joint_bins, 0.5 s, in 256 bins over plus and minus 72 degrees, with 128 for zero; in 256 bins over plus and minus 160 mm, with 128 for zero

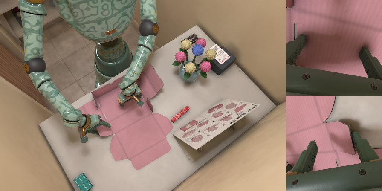R joints 40 31 -43 65 87 -72 34, 549 -236 51, 25 41 -88, 1 -91 -42, 66. L joints 47 -10 -61 46 63 -96 83, 455 -40 15, 0 0 -100, 9 -100 0, 100. Torso joints 442. Base. Camera 851 -132 1148, -33 14 -94, 42 91 -1

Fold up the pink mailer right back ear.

137 123 127 114 144 109 124 139 128 128 128 128 128 128 128 233 128 128 128 128
